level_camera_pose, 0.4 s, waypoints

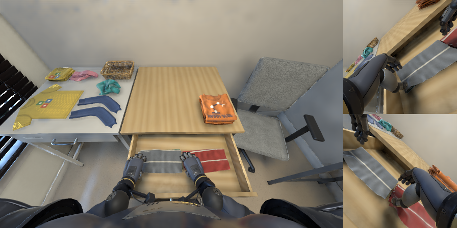R 69 647 169, -15 94 31, -30 -34 89, 57, tips 15 11 124, 21 83 125, 4 83 125, -13 83 122, -27 86 109. L -143 630 158, 3 96 27, -9 28 -96, 42, tips 15 -18 125, 21 -75 125, 4 -75 126, -13 -76 121, -28 -78 109. Base. Head 0 52. Camera 1407, 0 79 61, 100 0 0
R517662292485594531470466589057t500500500i500500500m500500500r500500500l500500500 L464657289503596527491528404042t500500500i500500500m500500500r500500500l500500500 B500500500 E500500

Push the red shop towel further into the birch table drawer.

R518664294485594532470465589058 L464657289503596527491528404043 E499500
